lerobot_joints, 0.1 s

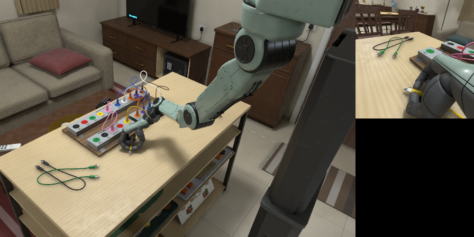R joints 26 27 44 49 -79 -64, 585 -55 6, -25 43 -87, 84 55 3, 0, tips 23 42 128, 25 67 130, 8 52 81, -14 49 72. Torso joints 773. Base. Camera -118 680 931, 43 -69 -58, -81 -58 9
{"j1.pos": 26.5, "j2.pos": 26.7, "j3.pos": 43.7, "j4.pos": 48.6, "j5.pos": -78.6, "j6.pos": -63.8, "grip.pos": 0, "thumb_x.pos": 23.5, "thumb_y.pos": 41.6, "thumb_z.pos": 127.8, "index_x.pos": 24.8, "index_y.pos": 66.5, "index_z.pos": 129.7, "middle_x.pos": 8.2, "middle_y.pos": 52.4, "middle_z.pos": 80.9, "ring_x.pos": -13.8, "ring_y.pos": 49.3, "ring_z.pos": 72.1, "t1.pos": 773.2, "forward.pos": 0.0, "left.pos": 0.0, "turn_left.pos": 0.0}

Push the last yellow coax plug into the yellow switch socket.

{"j1.pos": 26.6, "j2.pos": 25.3, "j3.pos": 48.5, "j4.pos": 48.2, "j5.pos": -81.0, "j6.pos": -61.3, "grip.pos": 0, "thumb_x.pos": 23.5, "thumb_y.pos": 44.6, "thumb_z.pos": 126.8, "index_x.pos": 25.8, "index_y.pos": 63.5, "index_z.pos": 128.6, "middle_x.pos": 8.2, "middle_y.pos": 52.4, "middle_z.pos": 78.1, "ring_x.pos": -13.7, "ring_y.pos": 50.3, "ring_z.pos": 69.1, "t1.pos": 773.4, "forward.pos": -0.2, "left.pos": 0.0, "turn_left.pos": 0.0}
